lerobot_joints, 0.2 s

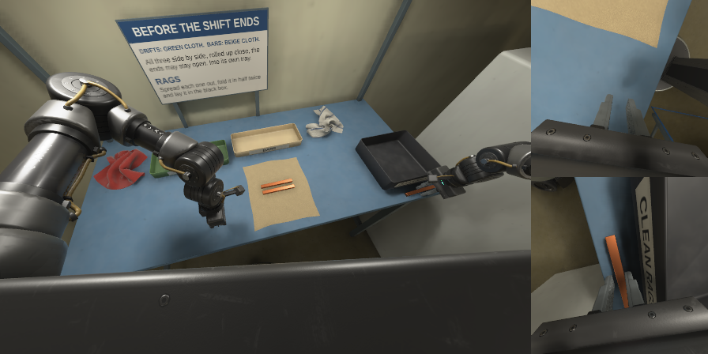R joints 82 71 -125 67 -39 14 -10, 438 -679 15, 17 4 -98, 96 23 17, 20. L joints 88 14 -118 130 -68 -19 123, 340 138 73, 0 0 -100, -98 -19 0, 25. Torso joints 838. Base. Head -3 57. Camera 120 -4 670, 54 -3 -84, -5 -100 0
{"right_j1.pos": 82.2, "right_j2.pos": 71.4, "right_j3.pos": -124.8, "right_j4.pos": 67.3, "right_j5.pos": -39.1, "right_j6.pos": 14.2, "right_j7.pos": -9.5, "right_grip.pos": 19, "left_j1.pos": 88.2, "left_j2.pos": 14.5, "left_j3.pos": -118.5, "left_j4.pos": 129.5, "left_j5.pos": -68.0, "left_j6.pos": -19.3, "left_j7.pos": 122.7, "left_grip.pos": 22, "t1.pos": 837.7, "forward.pos": 0.0, "left.pos": 0.0, "turn_left.pos": 0.0, "pan.pos": -2.9, "tilt.pos": 57.4}

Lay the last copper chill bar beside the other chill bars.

{"right_j1.pos": 82.0, "right_j2.pos": 71.2, "right_j3.pos": -124.8, "right_j4.pos": 67.1, "right_j5.pos": -39.0, "right_j6.pos": 14.3, "right_j7.pos": -9.5, "right_grip.pos": 19, "left_j1.pos": 88.2, "left_j2.pos": 14.4, "left_j3.pos": -118.5, "left_j4.pos": 129.5, "left_j5.pos": -68.0, "left_j6.pos": -19.3, "left_j7.pos": 122.7, "left_grip.pos": 22, "t1.pos": 837.7, "forward.pos": 0.0, "left.pos": 0.0, "turn_left.pos": 0.0, "pan.pos": -3.0, "tilt.pos": 57.4}
